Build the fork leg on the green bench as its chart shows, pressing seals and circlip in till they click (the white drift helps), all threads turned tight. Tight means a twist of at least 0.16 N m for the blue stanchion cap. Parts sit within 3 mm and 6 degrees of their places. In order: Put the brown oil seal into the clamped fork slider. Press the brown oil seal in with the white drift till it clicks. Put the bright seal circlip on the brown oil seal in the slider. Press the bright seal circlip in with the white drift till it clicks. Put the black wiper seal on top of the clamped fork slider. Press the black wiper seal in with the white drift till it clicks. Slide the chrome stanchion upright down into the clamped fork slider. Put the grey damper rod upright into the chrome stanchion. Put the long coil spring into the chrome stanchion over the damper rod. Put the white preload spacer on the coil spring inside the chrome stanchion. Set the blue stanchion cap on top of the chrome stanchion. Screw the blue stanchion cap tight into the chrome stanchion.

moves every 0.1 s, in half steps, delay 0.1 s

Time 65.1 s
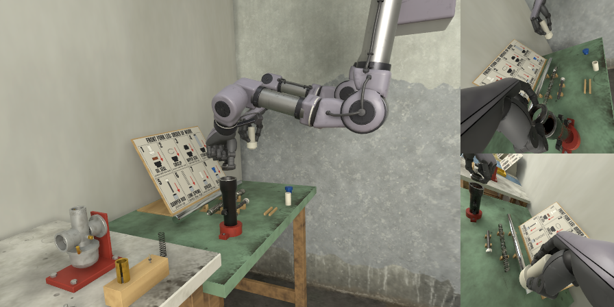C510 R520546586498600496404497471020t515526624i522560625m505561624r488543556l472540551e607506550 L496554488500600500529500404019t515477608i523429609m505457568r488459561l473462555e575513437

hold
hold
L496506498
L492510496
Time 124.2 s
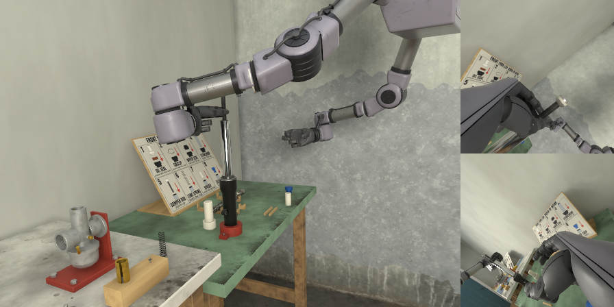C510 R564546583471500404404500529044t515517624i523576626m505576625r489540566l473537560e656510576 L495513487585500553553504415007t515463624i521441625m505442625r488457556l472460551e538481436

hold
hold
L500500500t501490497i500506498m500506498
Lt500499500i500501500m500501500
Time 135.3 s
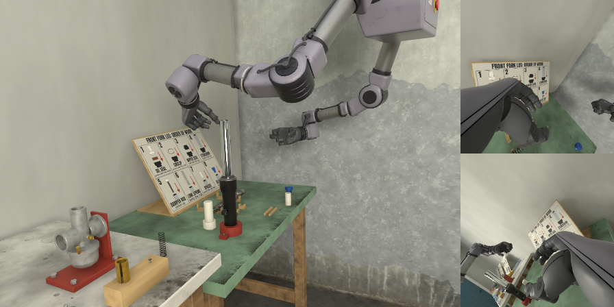C510 R554545598471500404404500529044t515517624i523576626m505576625r489540566l473537560e645510590 L484523532566562542564482426039t515480624i523426626m505426626r489460566l473462559e539493453

hold
hold
hold
hold
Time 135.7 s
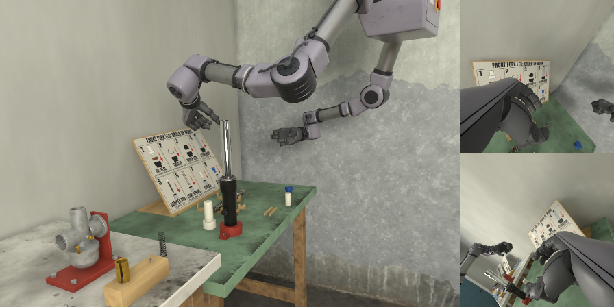C510 R554546597471500404404500529044t515517624i523576626m505576625r489540566l473537560e646510590 L485523532566562542564482426039t515480624i523426626m505426626r489460566l473462559e539493452

hold
hold
L502512506496498506500
L505526512491496514500
L511542521485496519500
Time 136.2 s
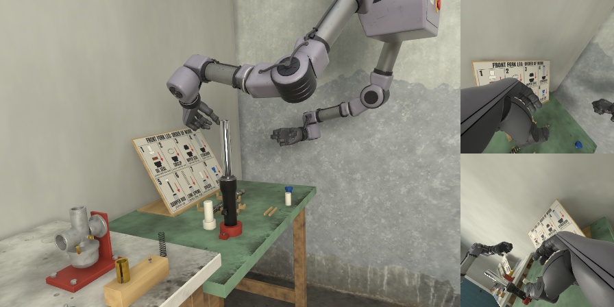C510 R554546597471500404404500529044t515517624i523576626m505576625r489540566l473537560e646510590 L485525532564565542566482427039t515480624i523426626m505426626r489460566l473462559e541495454

L513552523481494525500
L512560527480492527500
L514566527478492529500
L514574527476492529500
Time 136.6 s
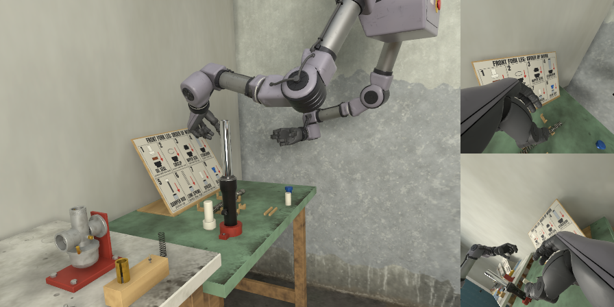C510 R554546597471500404404500529044t515517624i523576626m505576625r489540566l473537560e646510590 L486536537550579535572485432039t515480624i523426626m505426626r489460566l473462559e551503463

L514578527476490531500
L517586523476490529500
L519590521476488527500
L517594519476486527500
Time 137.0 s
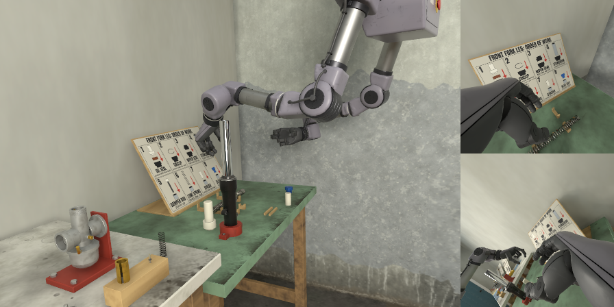C510 R554546597471500404404500529044t515517624i523576626m505576625r489540566l473537560e646510590 L489554542530593523579490439039t515480624i523426626m505426626r489460566l473462559e566511477

L519598517476486527500
L519598517476488527500
L519596517476488527500
L515580515481490521500
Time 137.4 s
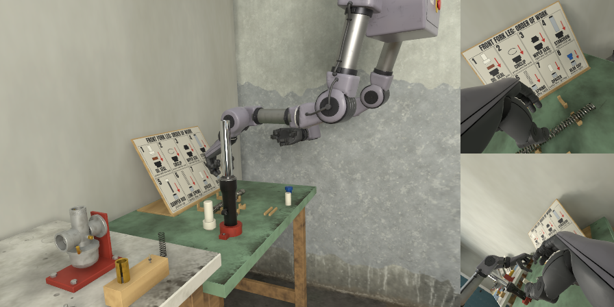C510 R554546597471500404404500529044t515517624i523576626m505576625r489540566l473537560e646510590 L492574545510599509586496449039t515480624i523426626m505426626r489460566l473462559e578513490

L513564513485492517500
L506534506
hold
L498502500498500502500
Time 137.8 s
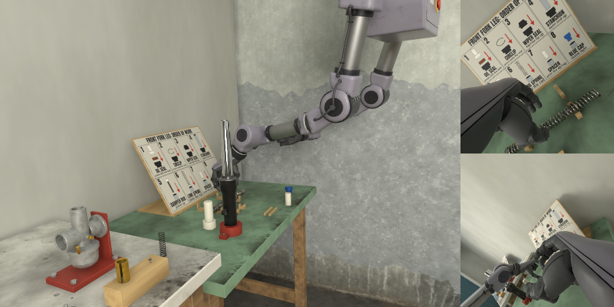C510 R554546597471500404404500529044t515517624i523576626m505576625r489540566l473537560e646510590 L494585547501600500588500453039t515480624i523426626m505426626r489460566l473462559e580512495

hold
L500500500500500500500
hold
hold
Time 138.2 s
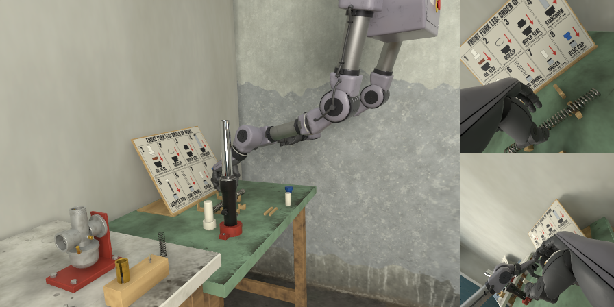C510 R554546597471500404404500529044t515517624i523576626m505576625r489540566l473537560e646510590 L493585547500600500588500453039t515480624i523426626m505426626r489460566l473462559e580512495

L500516498
L500532498
L498540498
L498540498
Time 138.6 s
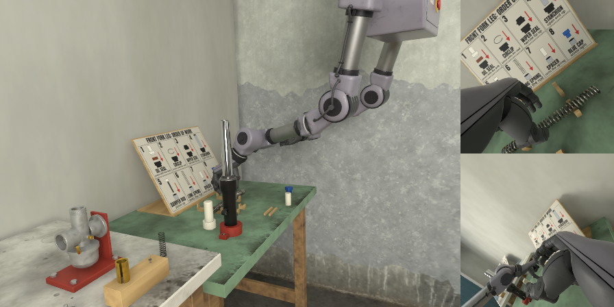C510 R554546597471500404404500529044t515517624i523576626m505576625r489540566l473537560e646510590 L493589546500600500588500453039t515480624i523426626m505426626r489460566l473462559e578512496

L500536500
L502528500
L502514500
L500504500
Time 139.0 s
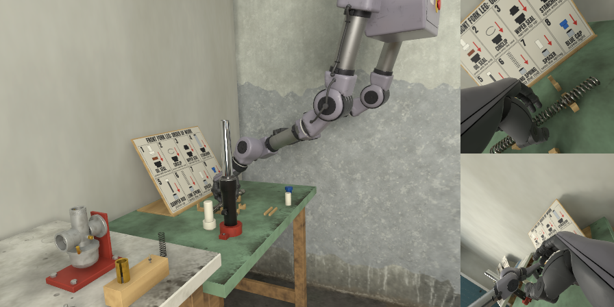C510 R554546597471500404404500529044t515517624i523576626m505576625r489540566l473537560e646510590 L493596546500600500588500453039t515480624i523426626m505426626r489460566l473462559e576511497

hold
hold
Lt500498500i500503500m500502500
Lt500495500i499507500m500506500
Lt500495500
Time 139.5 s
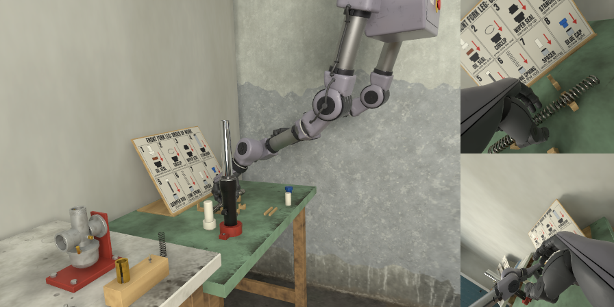C510 R554546597471500404404500529044t515517624i523576626m505576625r489540566l473537560e646510590 L493596546500600500588500453035t515478624i523429626m505428626r489460566l473462559e575511497

Lt500495500i499507500m500506500
Lt500496500i499507500m500506500
Lt500496500i499507500m500506500
Lt500496500i499507499m500506499
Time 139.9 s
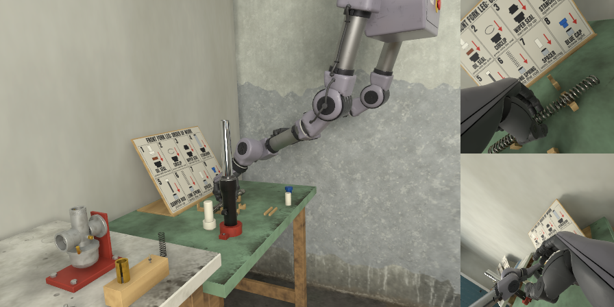C510 R554546597471500404404500529044t515517624i523576626m505576625r489540566l473537560e646510590 L493596546500600500588500453021t515473624i522437626m505436626r489460566l473462559e575511497

Lt500496500i500501499m500506500
Lt500497499i500505499m500502499
Lt501488497i499508498m500505498r500500498l500500498
Lt502481493i499513496m500508495r500500497
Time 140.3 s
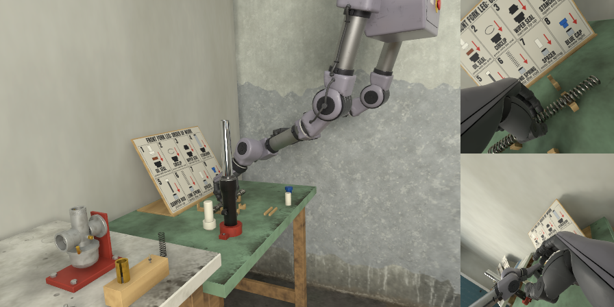C510 R554546597471500404404500529044t515517624i523576626m505576625r489540566l473537560e646510590 L493596546500600500588500453018t515471624i522439626m505438626r489460566l473462559e575511497

Lt502479493i499513495m500510495l500500497
L500498500t502479493i499514495m500511495r500500497
L500484500r500500497l500500498
L500466500m500510496l500500498
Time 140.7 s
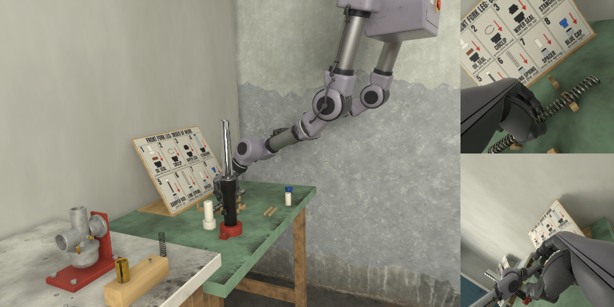C510 R554546597471500404404500529044t515517624i523576626m505576625r489540566l473537560e646510590 L493595546500600500588500453016t515471624i522440626m505440625r489460562l473462556e576511497

L500450500502500498500t503478493r500500497l500500498
L500438500506502496500
L498426500515502489500r500499497l500499498
L500420500521504481500
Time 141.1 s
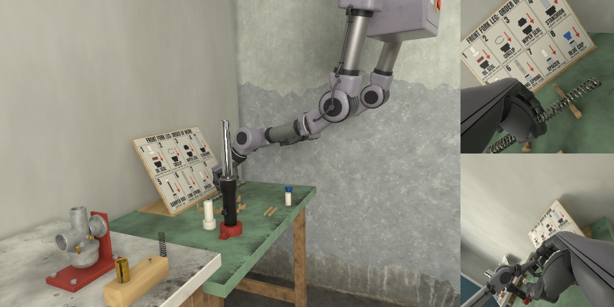C510 R554546597471500404404500529044t515517624i523576626m505576625r489540566l473537560e646510590 L493582546504600505588499452016t515471624i522440626m505440625r489460558l473462554e580512492

L500416504525506477500
L500414504527508476500r500499499l500499498
L500414504529508476500
L500412504529506476500
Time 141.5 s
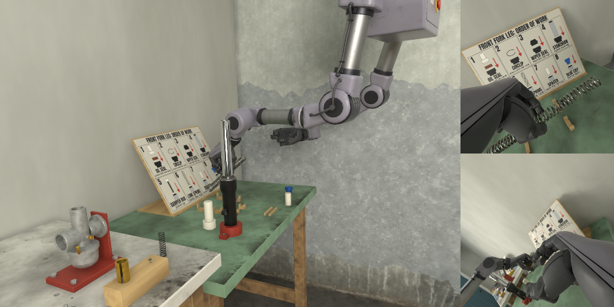C510 R554546597471500404404500529044t515517624i523576626m505576625r489540566l473537560e646510590 L494564548520595524585495447016t515471624i522440626m505440625r488458557l472461552e575513484

L502414504529506476500r500499499l500499499
L502414504529508476500
L500416504527508476500
L500414504528506474500
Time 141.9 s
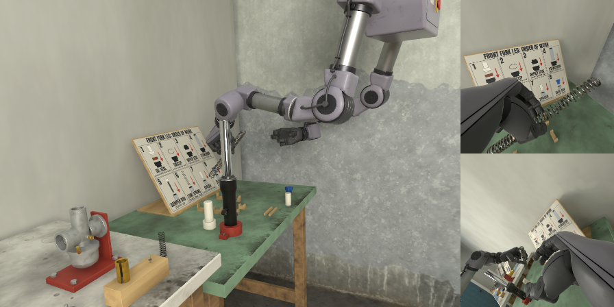C510 R554546597471500404404500529044t515517624i523576626m505576625r489540566l473537560e646510590 L496546550537584540581492442016t515471624i522440626m505440625r488457556l472460551e567511473

L500414504530506474500
L500416504529506476500
L500416504529506476500
L500414506529506476500
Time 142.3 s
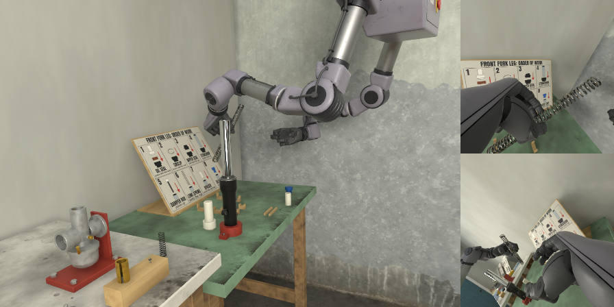C510 R554546597471500404404500529044t515517624i523576626m505576625r489540566l473537560e646510590 L497528551553566554576491436016t515471624i522440626m505440625r488457556l472460551e557506463

L498418504529506476500
L500416506530506474500
L500418506527506476500
L502418506527506476500
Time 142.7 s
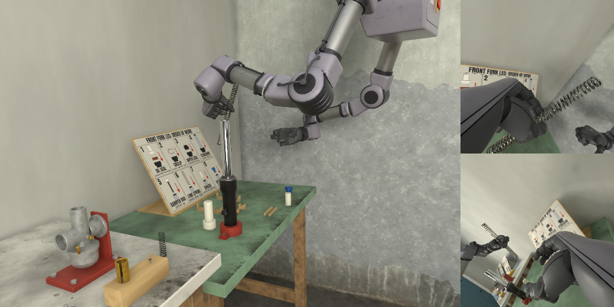C510 R554546597471500404404500529044t515517624i523576626m505576625r489540566l473537560e646510590 L498509553565544562572492431016t515471624i522440626m505440625r488457556l472460551e549500456

L502418506529506476500
L502420506529506476500
L504422506527506476500t503477492i499512496m500508497
L504424508525506477500
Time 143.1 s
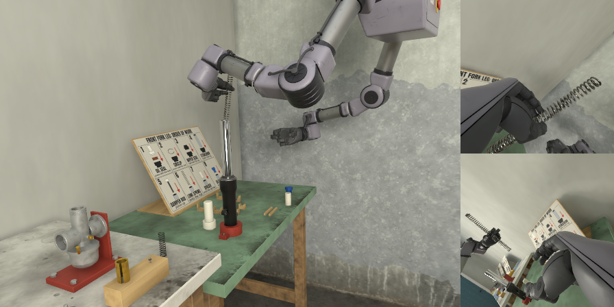C510 R554546597471500404404500529044t515517624i523576626m505576625r489540566l473537560e646510590 L499491554573518565567494426016t515471624i522440626m505440625r488457556l472460551e543495453

L504434506523504481500
L502448504519504485500
L502472502511502491500
hold
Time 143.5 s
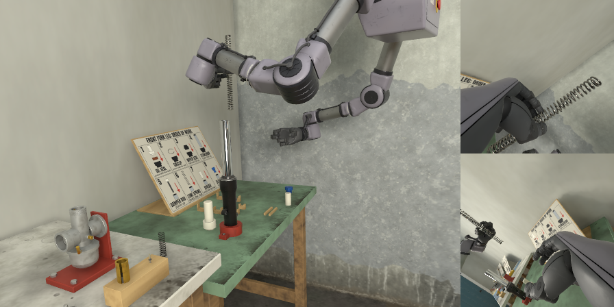C510 R554546597471500404404500529044t515517624i523576626m505576625r489540566l473537560e646510590 L500480555576502565565497424016t515471624i522440626m505439625r488457556l472460551e540493452

hold
L500500500
B500501501
B500506509
B499514525
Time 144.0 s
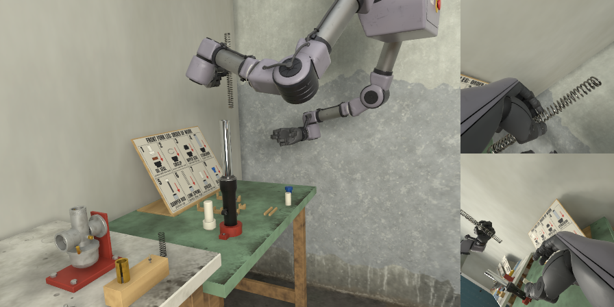C510 R553546597472500404404500528044t515517624i523576626m505576625r489540566l473537560e645510589 L499480554576501565565497424016t515471624i522440626m505439625r488457556l472460551e540493451

B498524542
B498533556
B498539564
B497541568
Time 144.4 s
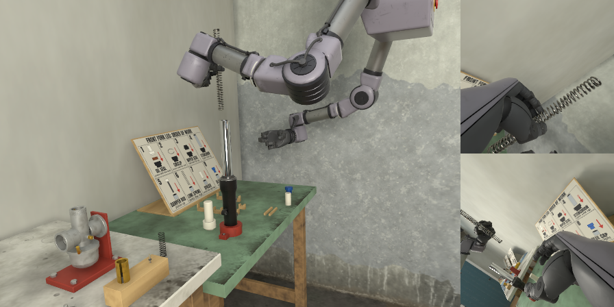C510 R535546573486500401401500514044t515517624i523576626m505576625r489540566l473537560e626510579 L488480522565501576576497435016t515471624i522440626m505439625r488457556l472460551e544493427

B497539566
B497534559
B498527547
B499518530
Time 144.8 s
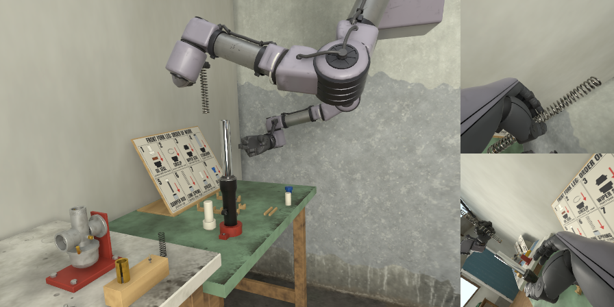C510 R518546541504500400400500496044t515517624i523576626m505576625r489540566l473537560e607510565 L481479484550502586586497450016t515471624i522440626m505439625r488457556l472460551e553493400

B500507513
hold
hold
hold
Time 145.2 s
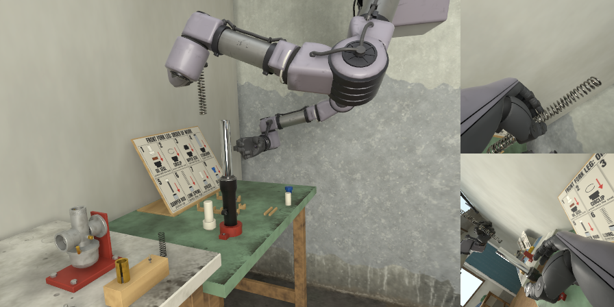C510 R517546538506500400400500494044t515517624i523576626m505576625r489540566l473537560e605510563 L481480480549501587587497452016t515471624i522440626m505439625r488457556l472460551e555493397

hold
hold
hold
L504504500508502496500t504478493
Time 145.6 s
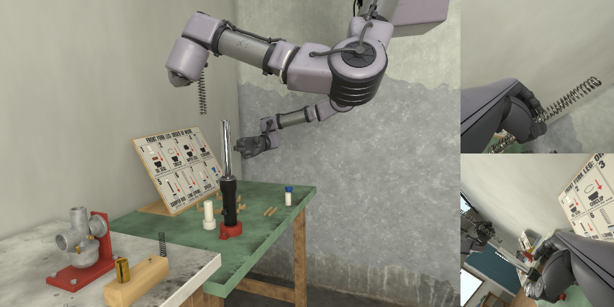C510 R517546538506500400400500494044t515517624i523576626m505576625r489540566l473537560e605510563 L481480480549501587587497451016t515471624i522440626m505439625r488457556l472460551e555493397

L510508499514506493500
L518514499523510489500
L522518497529512488500
L522520497531512486500
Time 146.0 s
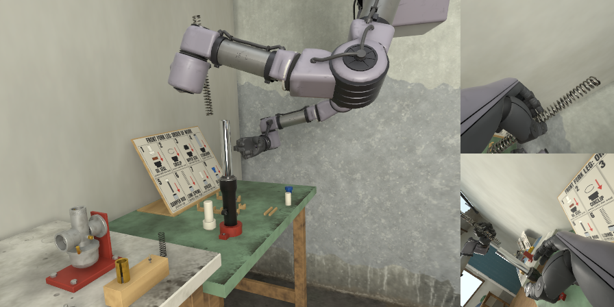C510 R517546538506500400400500494044t515517624i523576626m505576625r489540566l473537560e605510563 L484482479553484583584499446016t515471624i522440626m505440625r488457556l472460551e556495399

L522518497531512486500
L520516499527510488500
L514512499521508491500
L508506500512506495500
